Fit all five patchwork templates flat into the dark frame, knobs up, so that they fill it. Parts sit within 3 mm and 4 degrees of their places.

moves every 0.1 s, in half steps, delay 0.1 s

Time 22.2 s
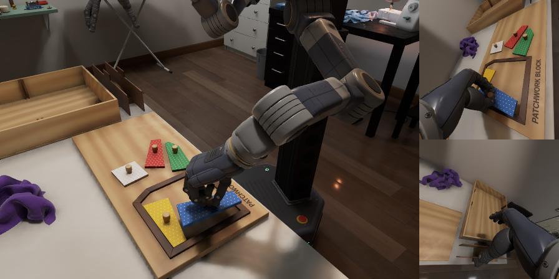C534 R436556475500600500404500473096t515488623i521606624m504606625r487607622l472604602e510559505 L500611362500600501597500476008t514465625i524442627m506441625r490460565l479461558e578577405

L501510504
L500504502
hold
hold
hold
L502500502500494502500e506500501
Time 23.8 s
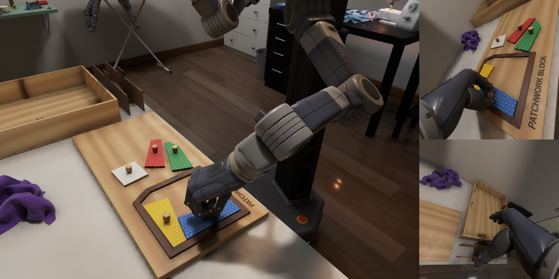C534 R436556474500600500404500473096t515488623i521606624m504606625r487607622l472604602e510559505 L500618362499600502599502485008t514465625i524442627m506441625r490460565l479461558e580581407

hold
Lt502497499i500503499m500501500
Lt501499500i500501500
L502498502t500501500i500499500m500499500
Lt500502500i499498500m500498500
Lt500504500i499497500m500496500
Lt500505500i500496500m500495500
Lt501511499i500488499m500488500r500500501l500500501
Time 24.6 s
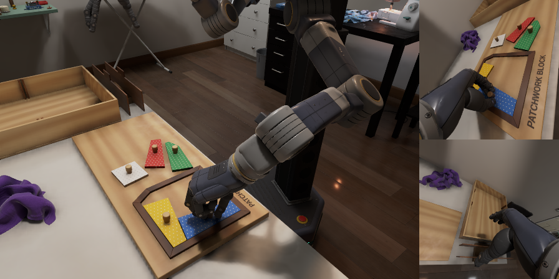C534 R436556474500600501404500473096t515488623i521606624m504606625r487607622l472604602e510559505 L501619362499600502599502485012t514467625i524440627m506439625r490460565l479461558e580581407

Lt501511499i500488499m500488500
Lt501508499i500492499m500493500
Lm500499500
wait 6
L500496502
L500492502
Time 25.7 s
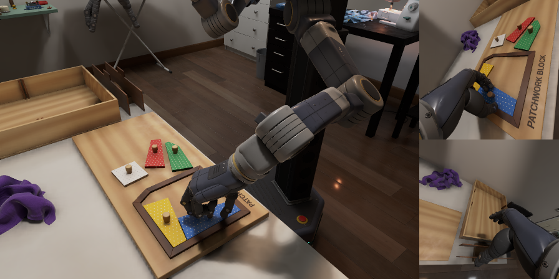C534 R436556475500600500404500473096t515488623i521606624m504606625r487607622l472604602e510559505 L500619362498600502599502485036t515479624i524428626m506428625r490460566l478461559e580581407

L502484502
L503470504
L499460508
L492464528498502500500
L483474549498506500500e506500501
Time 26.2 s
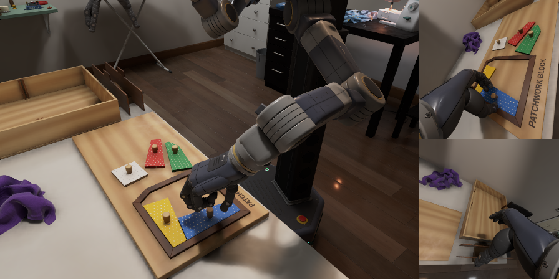C534 R436556474500600501404500473096t515488623i521606624m504606625r487607622l472604602e510559505 L500614362498600502599502485036t515479624i524428626m506428625r490460566l478461559e580580406

L472486579500512500500e505508505
L461494601500514500500e499518508
L457498614500516500500e493522509
L457498616498516498500e487518506
L457500616498516498500e478514503
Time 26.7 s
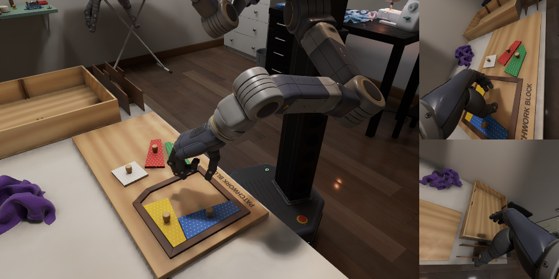C534 R436556475500600501404500473096t515488623i521606624m504606625r487607622l472604602e510560505 L492610384499600501597502475036t515479624i524428626m506428625r490460566l478461559e581583408

L456500612500516500500e474512502
L460502607500516500500e468510501
L464504597500514500500e468508501
L476510568500508500500
L488514538500504500500
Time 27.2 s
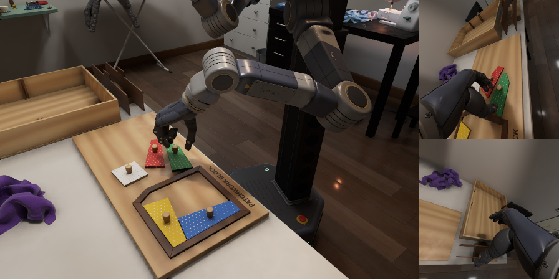C534 R436556475500600501404500473096t515488623i521606624m504606625r487607622l472604602e510559505 L480611413500600500592500461036t515479624i524428626m506428625r490460566l478461559e575586408

L496508515
hold
L500498502
hold
L502500502t500495500i500505500m500504500
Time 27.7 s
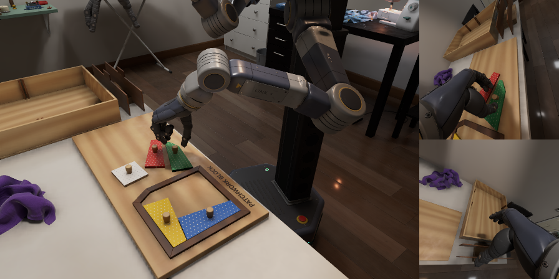C534 R436556474500600501404500473096t515488623i521606624m504606625r487607622l472604602e510559505 L478613417500600500591500460036t515479624i524428626m506428625r490460566l478461559e573587409

L502506502i500506500m500505500
L502512502t500495500i500506500m500505500
L500518502t500496500i500506500m500505500
L500522502t500496500i500506500m500505500
L500518502t500496500i500506500m500505500
